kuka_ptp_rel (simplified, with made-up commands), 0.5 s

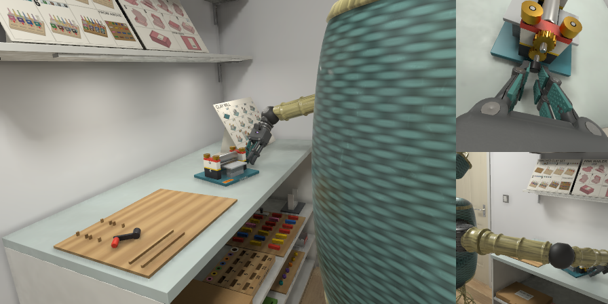R joints 91 54 73 69 -36 -73 -95, 848 -387 42, -6 71 -71, 100 8 0, 19. Torso joints 622. Base. Camera -102 480 395, 76 -60 -24, -63 -77 -7

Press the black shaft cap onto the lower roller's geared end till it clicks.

PTP_REL {A1 0.25, A2 -0.20, A3 -0.23, A4 1.00, A5 -0.04, A6 0.89, A7 0.76}
GRIP(0.3)
